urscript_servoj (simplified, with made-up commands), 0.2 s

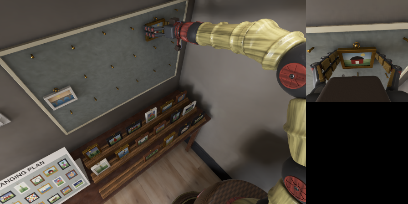R joints 21 18 13 81 -71 -20 64, 885 -223 656, 96 -1 -27, -1 -100 0, 119. Torso joints 246. Base. Camera 257 293 1037, 49 -39 -78, -62 -79 1
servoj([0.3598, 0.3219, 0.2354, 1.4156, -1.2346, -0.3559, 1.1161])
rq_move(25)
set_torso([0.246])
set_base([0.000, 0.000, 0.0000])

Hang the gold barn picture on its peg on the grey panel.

servoj([0.3599, 0.3217, 0.2359, 1.4159, -1.2335, -0.3559, 1.1152])
rq_move(2)
set_base([0.000, 0.000, 0.0003])
